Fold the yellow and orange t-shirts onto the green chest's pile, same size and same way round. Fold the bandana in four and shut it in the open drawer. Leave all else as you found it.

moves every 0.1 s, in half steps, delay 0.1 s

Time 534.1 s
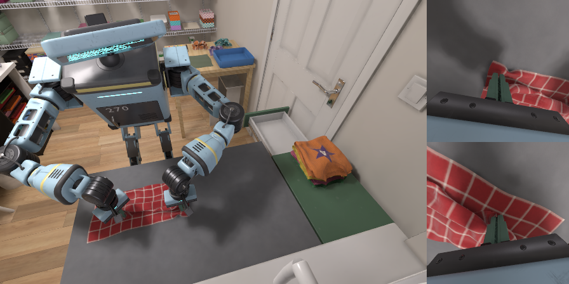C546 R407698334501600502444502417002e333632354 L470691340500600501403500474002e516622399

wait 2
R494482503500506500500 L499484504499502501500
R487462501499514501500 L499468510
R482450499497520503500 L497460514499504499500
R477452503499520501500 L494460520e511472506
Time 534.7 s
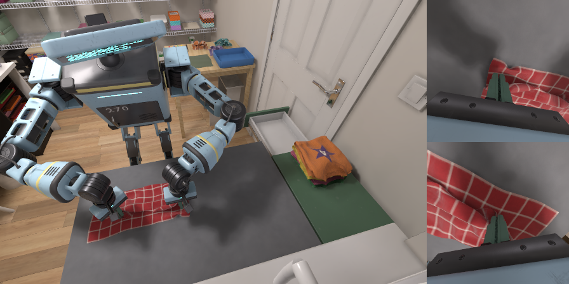C546 R405691334500600501437501422002e330629354 L470686342500600500403500476002e518619401

R477454506499520501500 L494460523500502500500
R476456510500522500500 L493458524
R473458516500522500500 L492458528
R472460517500520500500 L493460533
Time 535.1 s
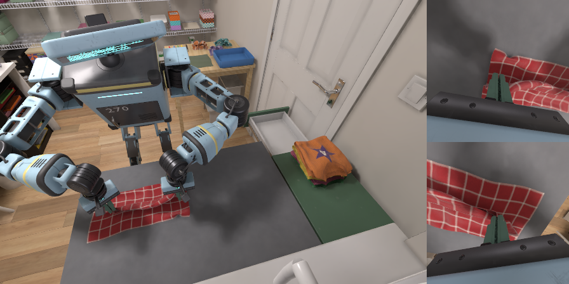C546 R400681336501600500426500433002e324625354 L468677347500600499403500477002e521614403

R470464519501520501500 L492462534
R469466520501520501500 L492462534
R468466521500520500500 L490464535
R468464521500520500500 L492466537
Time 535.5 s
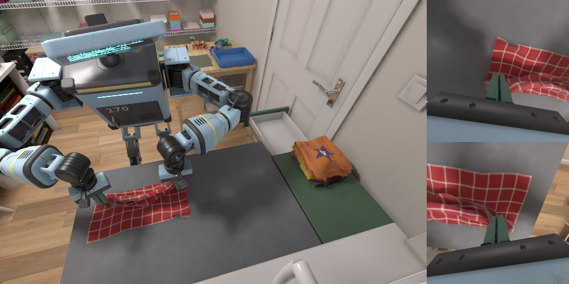C546 R394675340500600500418500443002e319623354 L467670354500600499403500477002e523612405

R469464523500518500500 L492468537
R472466523500516500500 L492472537
R475466526501514501500 L493474535
R478464528501512501500 L493474535e509482511
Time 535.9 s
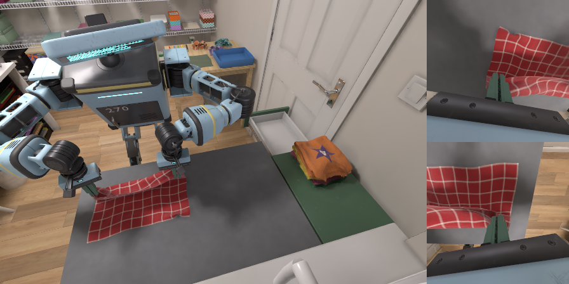C546 R387667345500600500411500455002e312620356 L465663362500600499403500477002e526609408

R480466531500512500500 L493474535
R480468534500512500500 L493476535
R480468537501512499500e479480507 L493478538
R480468537500514500500e479478507 L492480540
